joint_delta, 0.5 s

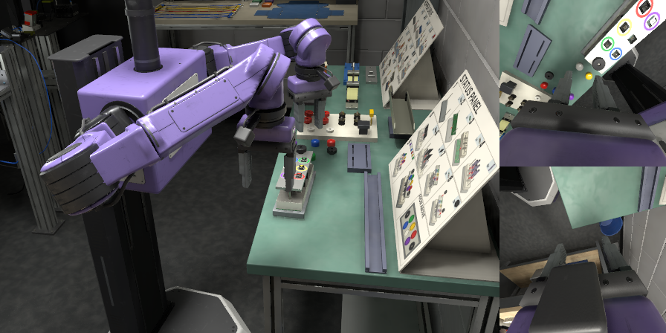R joints 123 64 83 114 -18 -133 7, 420 -259 182, 0 0 -100, 100 6 0, 70. L joints 97 37 105 111 -28 -134 -108, 419 93 138, 0 0 -100, -81 -59 0, 40. Torso joints 655. Camera 662 -1039 672, -29 82 -49, 95 31 -4

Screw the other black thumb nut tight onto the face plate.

R499500500500499501500500 L579585405503482578798500
